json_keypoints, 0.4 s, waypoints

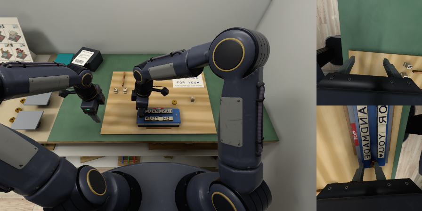R 409 81 877, -12 15 -98, -99 -1 12, 29. L 391 260 899, 0 0 -100, 100 0 0, 82. Base. Head 0 58. Camera 42 1 1496, 54 0 -84, 0 -100 0
{"right": {"points": [423.9, 62.3, 994.4, 433.7, 81.2, 873.8, 385.0, 80.5, 879.7]}, "left": {"points": [391.2, 260.4, 1019.4, 442.1, 260.0, 899.3, 339.9, 259.8, 899.5]}, "base": [0.0, 0.0, 0.000], "head": [0.000, 1.004]}

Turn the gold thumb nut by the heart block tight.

{"right": {"points": [413.9, 75.6, 989.1, 423.9, 93.5, 868.4, 374.8, 92.7, 874.3]}, "left": {"points": [391.1, 260.3, 1019.4, 442.0, 259.9, 899.4, 339.9, 259.7, 899.5]}, "base": [-0.1, -0.1, 0.000]}
